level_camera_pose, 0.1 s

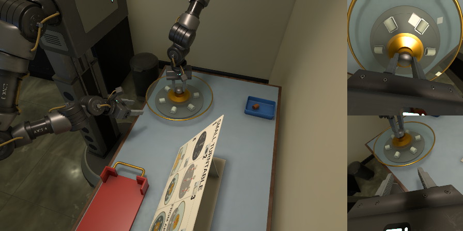R -184 774 730, 64 59 49, 61 0 -79, 66. L 3 802 873, 0 100 0, -100 0 -2, 34. Base. Camera 1665, -2 75 66, 100 3 0
R454694433564559549561500421066 L501701468500600500400500498034 B500500500

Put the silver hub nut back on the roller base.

L501701468500600500411500546023
